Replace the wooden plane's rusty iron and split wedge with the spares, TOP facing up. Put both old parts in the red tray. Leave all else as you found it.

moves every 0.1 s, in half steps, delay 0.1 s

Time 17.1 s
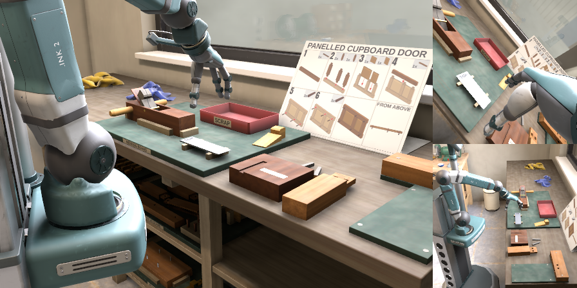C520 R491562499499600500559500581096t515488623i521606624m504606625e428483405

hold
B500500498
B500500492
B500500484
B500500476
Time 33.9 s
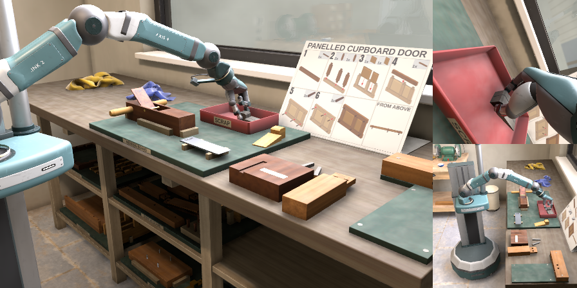C520 R516597587525595482560499580014t514527624i515566625m507545563e417520527

hold
Rt501510498i501491498
R499498502t501500500i500499500
R499488502t500498500i500502500
R499470502t500496500i500504500
R490450503t500490500i500510500m500499503
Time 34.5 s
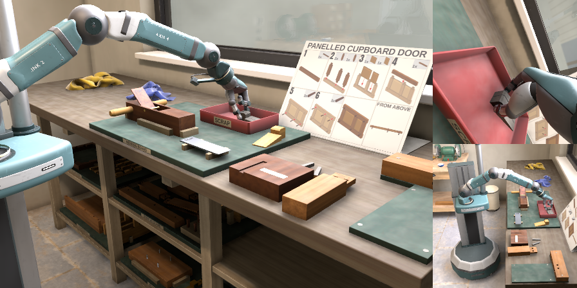C520 R516596587525595483560499580016t514525625i515567626m507545563e416520527

R477436507503500502500t500486500i500514500m500499506
R454444517506502505500t501490500m500498507
R428464527509504507500m500500506
R411480529511506509500i501501500m500500505
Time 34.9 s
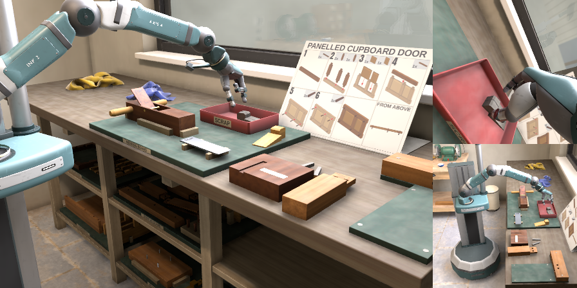C520 R509584590522596485561498579035t514512625i515581626m507543570e409511525

R404484528511506512500
R402484527511508512500
R399486524511508512500m499500501
R399486522511506512500
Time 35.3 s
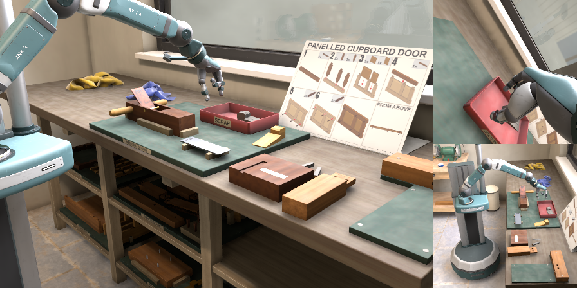C520 R488580596515599493565495576036t515511624i516582626m507543573e397500523

R399484517511506512500m500500501
R399484512510508513500
R399484509512508514500
R398484506512508514500
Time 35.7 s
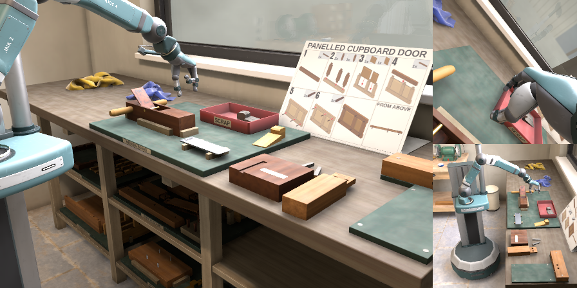C520 R466577600506600502570495572036t515511625i516582626m506543574e384492518

R396484502509508515500
R397486497509506515500
R401490496509506515500
R421508496508506512500
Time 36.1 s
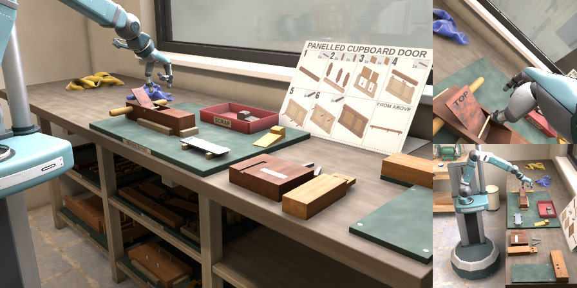C520 R443574600496599510574496567036t515511625i516582626m506543574e373486510

R453536501
R479548507500500503500
R491542508
R493526505
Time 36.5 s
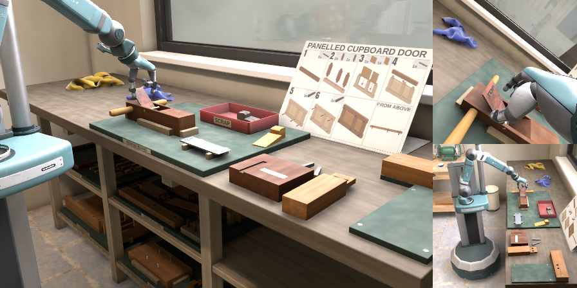C520 R434581600492599513575498566036t515511625i516582626m506543574e372486512

R496510502500500500500
hold
hold
Rt500505500i499495500
hold
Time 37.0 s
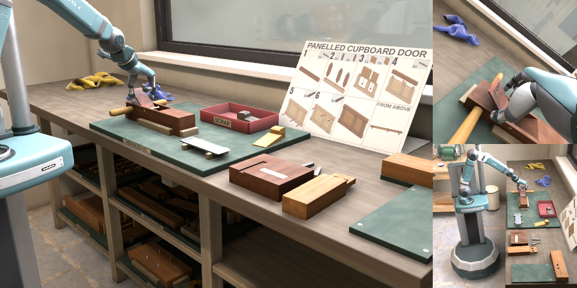C520 R434583600492599513575498566036t515511625i516582626m506543574e373486512

Ri500495500
Rt500504500i500494500
Rt500504500i500494500
Rt500504500i500500499
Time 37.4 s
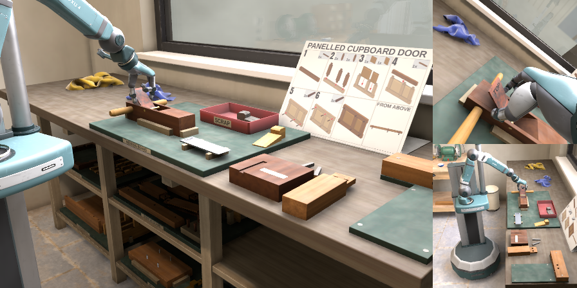C520 R434583600492599513575498566027t515517625i515575626m506543574e373486512

Rt500505499i501493499
Rt501518496i502479495m500500497
Rt503530491i505467489
Rt503535489i505464487m500500497
R500496500t503535488i505464486m500500497
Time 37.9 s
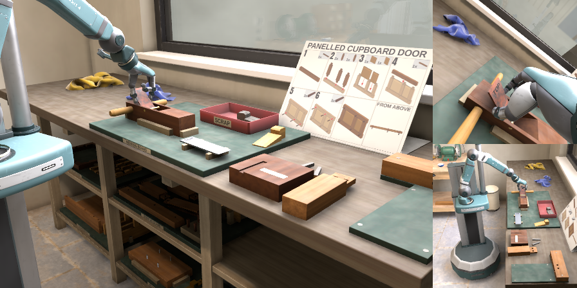C520 R434583600492599513575498566024t515519624i517573625m506543572e373486512

R493486509502500501500m500500497
R485472516503500502500m500500497
R481454518503500502500t504536488i506465487m500500497
R481436518503500502500
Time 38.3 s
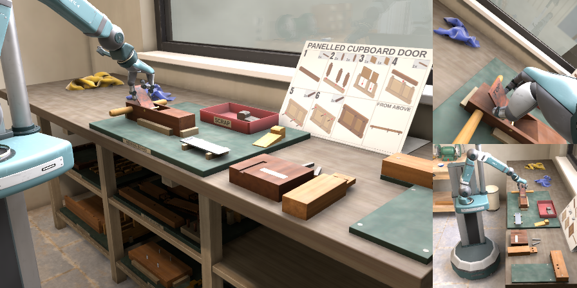C520 R432579602491599514575498566023t515519624i514572625m507544568e371486511

R488420511m500500497
R500410503499500502500
R521410493496500499500m500500497
R543418488494502498500
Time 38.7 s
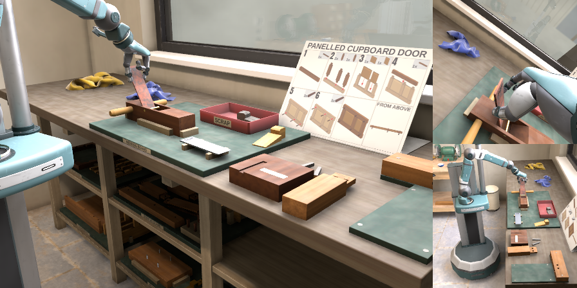C520 R431562604489598514575499566023t515519624i519572625m507544565e368484506

R570452489494506498500
R591486491496510499500t507536488m500502499
R604506488496512499500
R605508484497512498500
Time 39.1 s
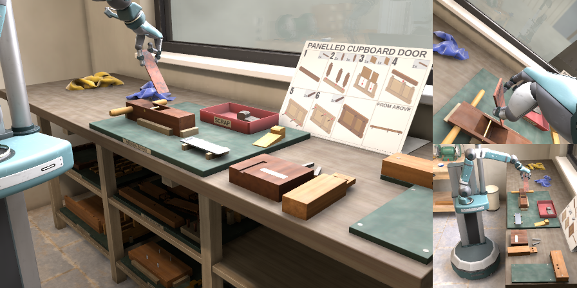C520 R447554602491599511579501561024t515519624i520572625m507545563e375487511

R604508478497512498500
R605508474498510496500
R603508470497510498500
R600508464497510498500
